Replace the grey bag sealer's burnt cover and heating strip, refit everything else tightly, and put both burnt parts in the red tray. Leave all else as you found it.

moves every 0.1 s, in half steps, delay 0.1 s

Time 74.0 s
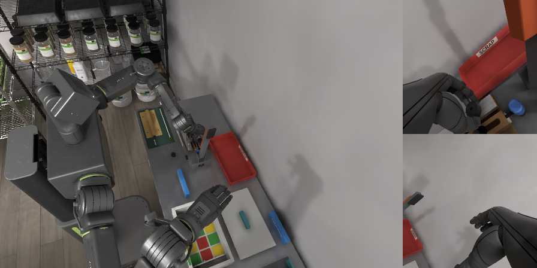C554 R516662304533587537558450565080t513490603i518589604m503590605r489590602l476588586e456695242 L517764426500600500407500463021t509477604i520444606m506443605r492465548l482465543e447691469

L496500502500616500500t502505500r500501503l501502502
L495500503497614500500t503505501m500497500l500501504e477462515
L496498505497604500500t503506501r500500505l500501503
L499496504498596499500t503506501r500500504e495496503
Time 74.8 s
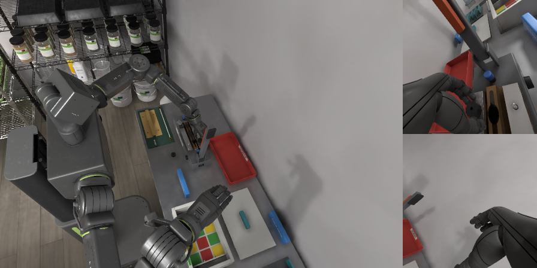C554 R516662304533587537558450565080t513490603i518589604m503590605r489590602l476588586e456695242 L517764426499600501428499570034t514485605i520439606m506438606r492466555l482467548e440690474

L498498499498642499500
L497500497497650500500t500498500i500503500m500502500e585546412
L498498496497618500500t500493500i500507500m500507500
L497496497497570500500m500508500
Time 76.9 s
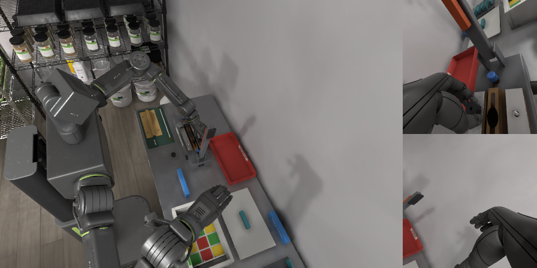C554 R517662303533587537558450565080t513490603i518589604m503590605r489590602l476588586e456695242 L517764426499600501413499549016t512475604i520447606m505446605r492467548l482467544e441684473

L497498503500386497500
L497498503500368497500t504480493i499511496e540542468
L499498502500386497500t501490497i499506498m500506498e548520459
L497498500501428498500t499500500i499500500m499500500r500501501l500501501
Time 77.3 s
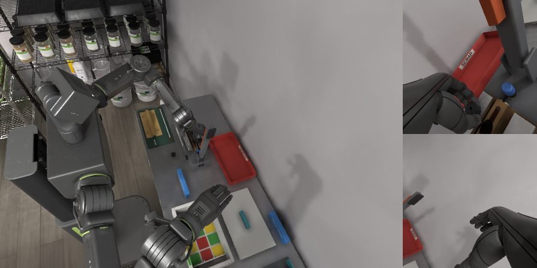C554 R516662304533587537558450565080t513490603i518589604m503590605r489590602l476588586e456695242 L517764426499600500401499489016t512475604i520447606m505446605r492466547l482466543e442692473

Lt499501500i499499500m500499500
Lt500501500i500498500m500498500
L495498503500528500500t500501500i500498500m500498500
L495500503500576500500t500503500i500497500m500497500e464486530
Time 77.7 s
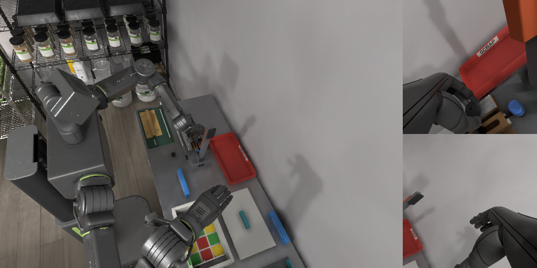C554 R517662304533587537558450565080t513490603i518589604m503590605r489590602l476588586e456695242 L517764426500600500409500459020t510478604i520445606m504444606r492467548l482467544e447692469

Re500498497 L496500505500610500500t501505500i500493500m500495500r500500502l501500501
L496500502499616502500t501506500i500495500m501496500r500500504
L496498502499610502500t501508501l500500504
L497498503498600499500t502507501
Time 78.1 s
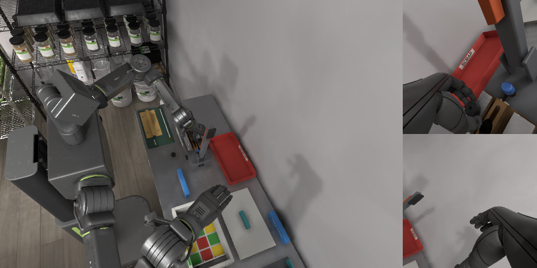C554 R516662304533587537558450565080t513490603i518589604m503590605r489590602l476588586e456695242 L516764426499600501400499507027t512479604i520439606m505439606r492467550l482467545e441688473

L500496503498594496500t502508501r500500502e496512505
L502496504498588496500t502508501
L500498503498592499500t501503500r500500502l500500501
L499498504497610500500t499498500l500500501
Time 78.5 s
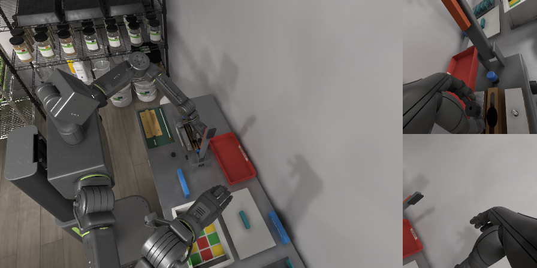C554 R517662303533587537558450565080t513490603i518589604m503590605r489590602l476588586e456695242 L516764426499600501419498559034t513485605i520439606m505438606r492467553l482467548e440688474

L499500502497632500500t499496500
L498498499497646500500r500499501l501500501e569562430
L498498496496642499500t500496500i500505500m500504500e581534411
L498496496496598499500t500492500i500507500m500506500
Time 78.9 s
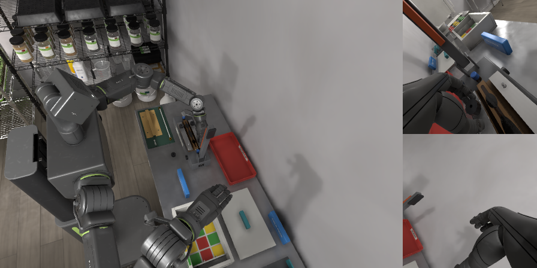C554 R516662304533587537558450565080t513490603i518589604m503590605r489590602l476588586e456695242 L517764427499600501476498597032t513483605i520439606m505438606r492467555l482467549e445702470

L497498497498552499500t500495500i500507500m500506500
Lt500495500i500507500m500506500
Lt500499499i500503499m500502499
Lt501490497i499506498m500504498r500500499
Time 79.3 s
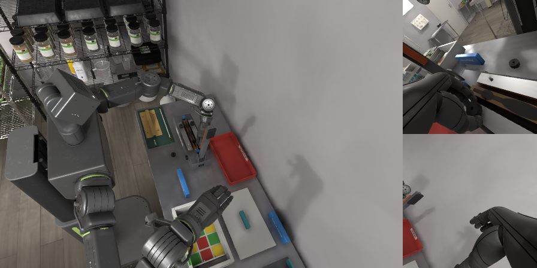C554 R517662303533587537558450564080t513490603i518589604m503590605r489590602l476588586e456695242 L517764426500600499519501598020t513478605i520445606m505445606r492466555l482467550e453704461

Lt502482494i498510496m500508496r500500497l500500498
Lt502478492i498513495m499511495
Lt502480493i498513496
L499498502500468500500r500500498l501500498
